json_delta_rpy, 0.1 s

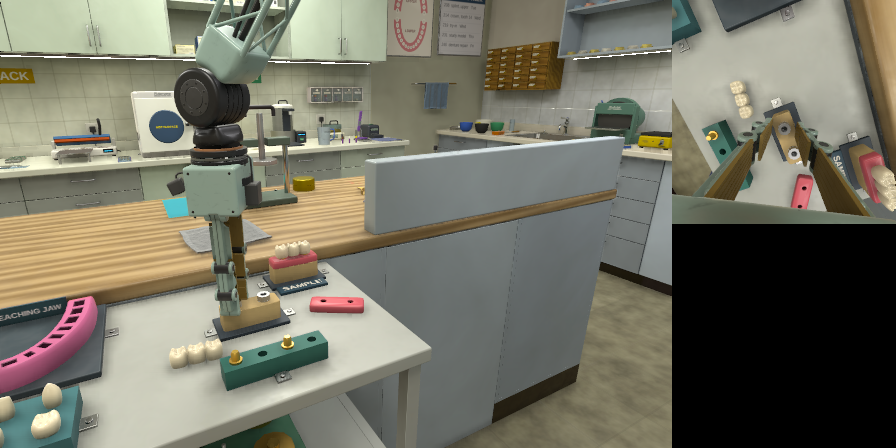R 647 531 67, 0 0 -100, 88 -48 0, 46. Camera -17 657 408, 85 -43 -31, -45 -89 -1

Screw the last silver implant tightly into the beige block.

{"arm": {"position": {"x": -0.2, "y": -0.1, "z": 3.0}}}
